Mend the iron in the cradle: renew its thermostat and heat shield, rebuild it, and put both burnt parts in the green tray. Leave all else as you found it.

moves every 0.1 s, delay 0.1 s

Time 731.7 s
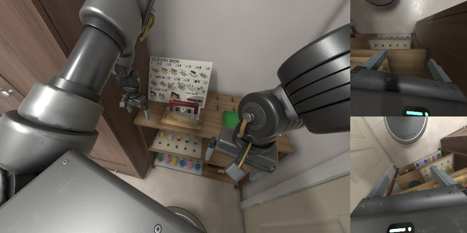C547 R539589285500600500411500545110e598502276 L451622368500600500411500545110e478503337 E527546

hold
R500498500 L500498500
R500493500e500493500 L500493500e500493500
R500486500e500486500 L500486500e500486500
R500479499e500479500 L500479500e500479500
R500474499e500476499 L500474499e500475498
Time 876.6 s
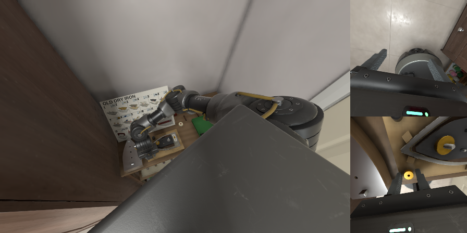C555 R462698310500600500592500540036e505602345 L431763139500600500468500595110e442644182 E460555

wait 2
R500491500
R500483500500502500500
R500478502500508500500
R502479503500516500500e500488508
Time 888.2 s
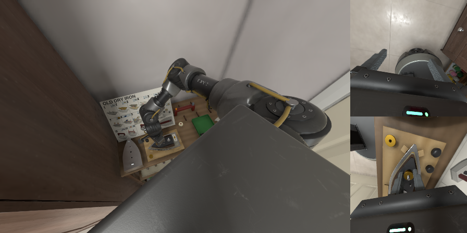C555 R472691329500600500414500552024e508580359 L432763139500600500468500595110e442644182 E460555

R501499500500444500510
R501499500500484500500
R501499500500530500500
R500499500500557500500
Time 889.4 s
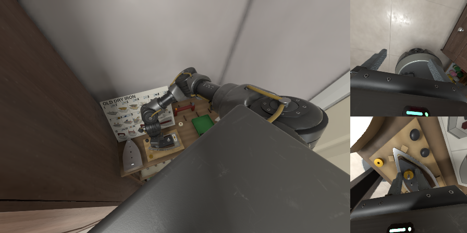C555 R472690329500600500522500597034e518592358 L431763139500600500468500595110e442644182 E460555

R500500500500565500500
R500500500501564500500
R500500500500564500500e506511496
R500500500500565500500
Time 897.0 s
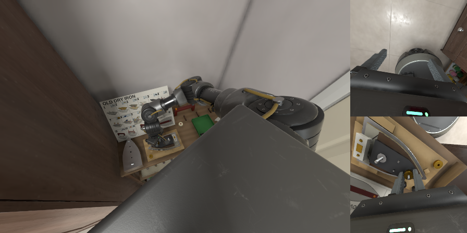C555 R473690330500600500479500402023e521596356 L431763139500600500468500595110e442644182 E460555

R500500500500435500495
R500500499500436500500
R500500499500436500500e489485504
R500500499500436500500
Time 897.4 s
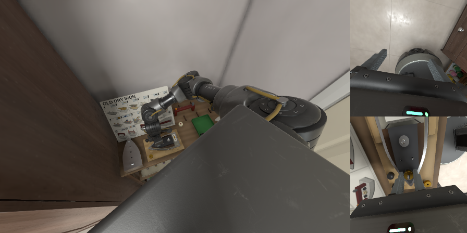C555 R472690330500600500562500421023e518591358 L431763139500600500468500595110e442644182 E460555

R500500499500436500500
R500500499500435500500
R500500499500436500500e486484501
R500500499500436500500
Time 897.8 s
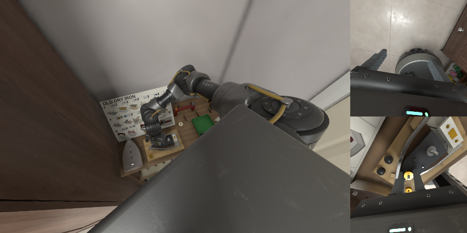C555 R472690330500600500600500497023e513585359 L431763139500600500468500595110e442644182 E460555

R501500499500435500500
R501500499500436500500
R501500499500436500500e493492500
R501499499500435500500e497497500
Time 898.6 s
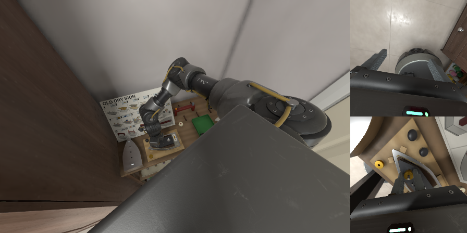C555 R472690329500600500486500599023e508579359 L432763139500600500468500595110e442644182 E460555

R501499500500435500500e503503500
R501499500500436500500e502502500
R501499500500436500500e501501500
R501499500500435500500
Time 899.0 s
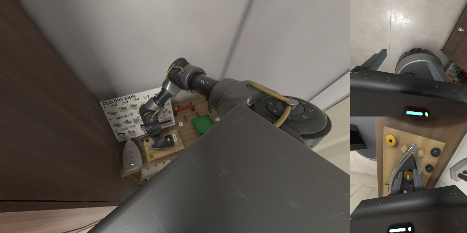C555 R472690329500600500415500552023e508580359 L432763139500600500468500595110e442644182 E460555

R501499500500443500510
R501499500500484500500
R501499500500529500500
R500500500500557500500
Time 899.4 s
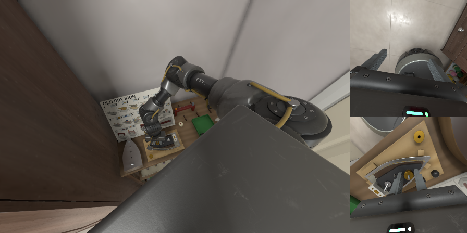C555 R473690329500600500400500507033e508579359 L432763139500600500468500595110e442644182 E460555

R500500501500565500500
R500501500500565500500
R500500500500565500500
R500500500500564500500
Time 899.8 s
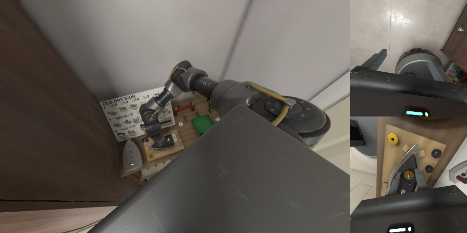C555 R473690329500600500440501580033e514585359 L431763139500600500468500595110e442644182 E460555

R500500500501565500500
R500501500501565500500
R499500500500565500500
R499500500500564500500
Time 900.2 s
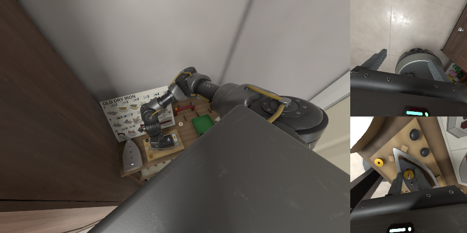C555 R472690329500600500523500597033e518592358 L431763139500600500468500595110e442644182 E460555

R500500500500564500500e508511497
R501500500500564500500
R500500501500564500500
R500500499500564500500
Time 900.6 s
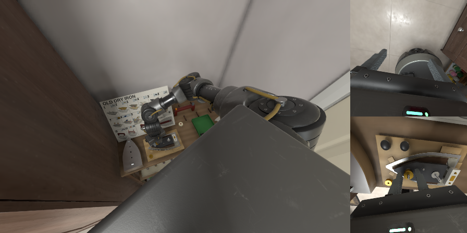C555 R473690330500600500590500544033e522596357 L432763139500600500468500595110e442644182 E460555

R500500500500564500500e501504498
R500500500500565500500
R500500500500565500500e497497501
R500500500500564499500
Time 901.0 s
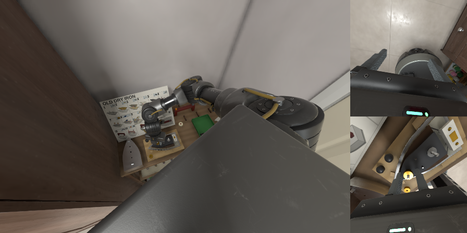C555 R472689329500600500592500460033e523598356 L432763139500600500468500595110e442644183 E460555

R500500500500564500500e497497501
R500500500500565500500
R500500500500564500500e499497501
R500500500500564500500e500500500
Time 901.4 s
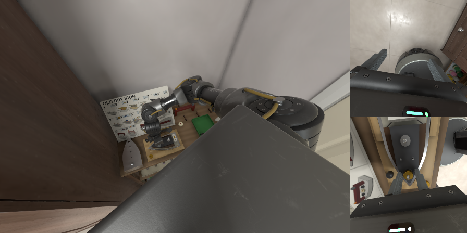C555 R472689329500600500528500404033e522598356 L432763139500600500468500595110e442644183 E460555

R500500500500565500500e498497501
R500500500499565500500
R500499500500560500500
R501500500500540500500
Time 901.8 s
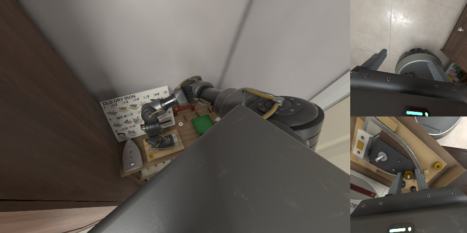C555 R472690330500600500445500417033e523599355 L432763139500600500468500595110e442644182 E460555

hold
hold
R500500500500500500500
hold
hold
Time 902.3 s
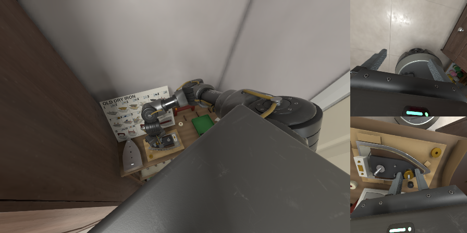C555 R473690330500600500426500433033e524601355 L432763139500600500468500595110e442644182 E460555

R500500500500476500485e495492503
R500500499500451500500
R499499500500437500500
R499500499500436500500
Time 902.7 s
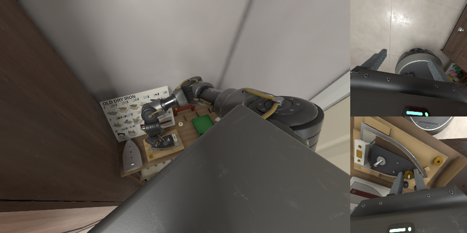C555 R473690329500600500469500405024e522597356 L431763139500600500468500595110e442644182 E460555

R499500500500436500500e490486505
R499500499500436500500
R499500499500435500494
R500500499500436500500
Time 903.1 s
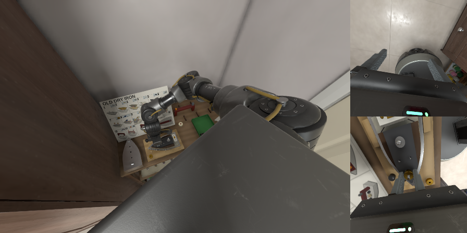C555 R472690330500600500552500415023e518592358 L431763139500600500468500595110e442644182 E460555

R500500499500436500500e488484503
R500500499500436500500
R500500499500435500500
R500500499500436500500
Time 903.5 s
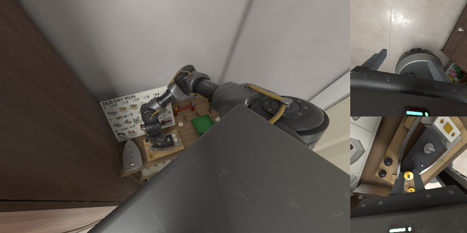C555 R472690330500600500599500486023e514586359 L431763139500600500468500595110e442644182 E460555

R500500499500436500500e487485501
R500499499500435500500
R500499499500436500500
R500499499500436500500e492492499
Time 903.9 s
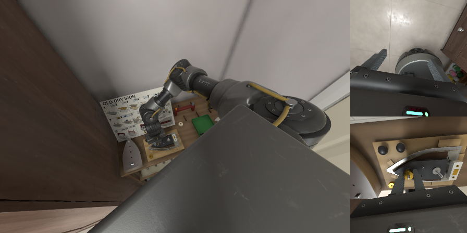C555 R472689330500600500575500567023e509580359 L432763139500600500468500595110e442644182 E460555

R501499499500436500500e496497499
R501499499500436500500e499499500
R501499499500436500500e500501500
R501499499500436500500e499499500
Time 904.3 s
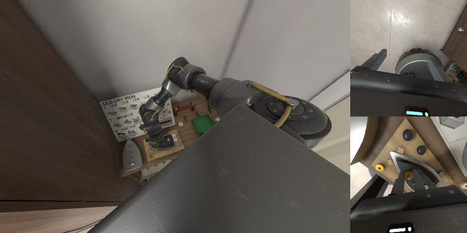C555 R472689329500600500497500600023e508579359 L432763139500600500468500595110e442644182 E460555

R501499499500436500500e500500500
R501499500500436500500e500499500
R500499500500435500500e500499500
R500498500500434500500e500499500
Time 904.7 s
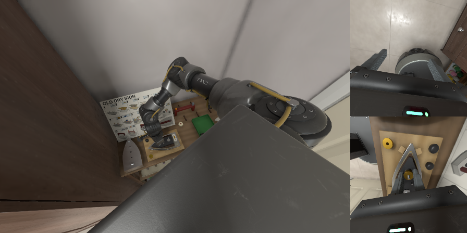C555 R472689329500600500421500562023e508579359 L432763139500600500468500595110e442644182 E460555

R500498500500435500500e498497500
R500498500500439500500
R500498500500459500500
R500499500500482500500
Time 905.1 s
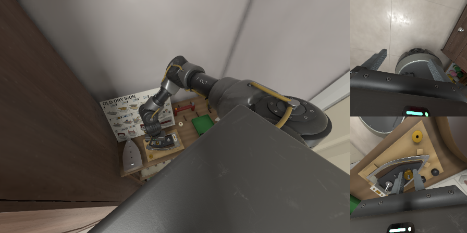C555 R472689329500600500401500489023e506577359 L431763139500600500468500595110e442644182 E460555

hold
hold
hold
R500492500
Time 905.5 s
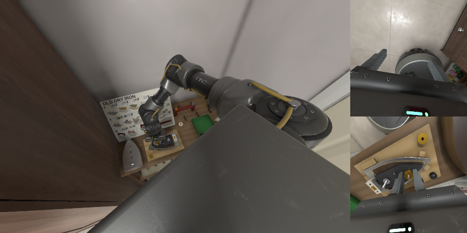C555 R472689329500600500401500486023e506577359 L431763139500600500468500595110e442644182 E460555

R500484500
R500478500
R501477498
R501479492500501500500
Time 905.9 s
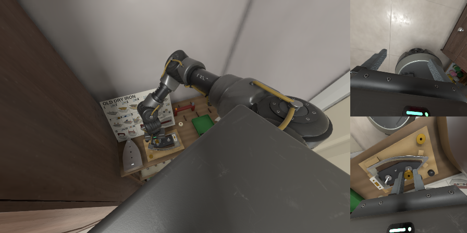C555 R472681329500600500401500486023e507571361 L432763139500600500468500595110e442644182 E460555

R502484486500504500500
R501492485500515500500
R501497487500528499500
R501501489500540500500
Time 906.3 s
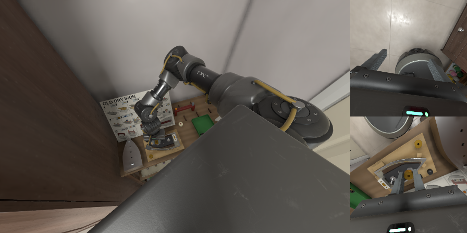C555 R473677324500600500400500505023e506570361 L432763139500600500468500595110e442644182 E460555

R501503490500546500500
R502505490500549500500
R502506490500550500500
R501507490500551500500
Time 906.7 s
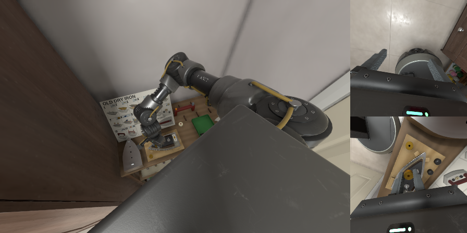C555 R473679320500600500423500564023e507577359 L431763139500600500468500595110e442644182 E460555

R501509491500550500500e503516496
R501511492500550500500e502517495
R501512493500550500500
R501512494500550500500
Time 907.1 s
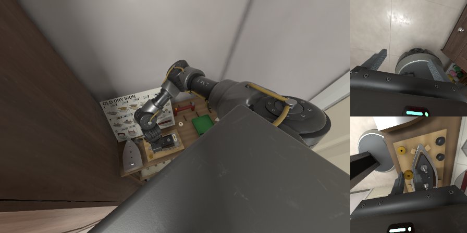C555 R474683317500600500481500598023e508583358 L432763139500600500468500595110e442644183 E460555

R501512495500550500500
R501513496501550500500
R500512497501550500500
R500511497500550500500
